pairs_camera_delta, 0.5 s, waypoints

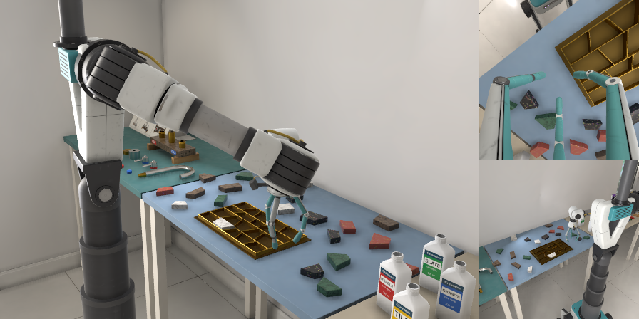R 120 230 1502, 0 95 32, 47 -28 84, 68, tips 0 -40 200, 35 20 199, -35 20 200. Base. Camera 752, 0 -95 -31

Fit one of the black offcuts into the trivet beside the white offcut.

position x=+87 y=+42 z=-84 rotation rx=-0.2 ry=+2.6 rz=+0.7 grip=+1 thumb thumb_x=+0 thumb_y=+0 thumb_z=+0 index index_x=+0 index_y=+0 index_z=+0 middle middle_x=+0 middle_y=+0 middle_z=+0 | base forward=+0 left=+0 turn_left=+0.0
